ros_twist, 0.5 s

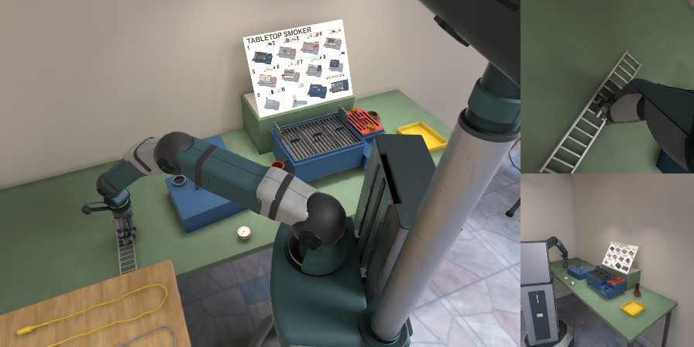R 645 -185 20, -19 57 -80, 26 -76 -60, 0, tips 38 63 112, 20 48 122, 5 41 112. Base. Camera 133 456 960, 7 -72 -69, -100 -7 -3

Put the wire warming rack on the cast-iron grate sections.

twist: {linear: {x: -0.086, y: -0.065, z: 0.147}, angular: {x: 0.00, y: 0.01, z: -0.19}}
gripper: {position: 0.000}
thumb: {thumb_x: 0.000, thumb_y: 0.000, thumb_z: 0.000}
index: {index_x: 0.000, index_y: 0.000, index_z: 0.000}
middle: {middle_x: 0.000, middle_y: 0.000, middle_z: 0.000}
cmd_vel: {linear: {x: 0.000, y: 0.000}, angular: {z: 0.000}}
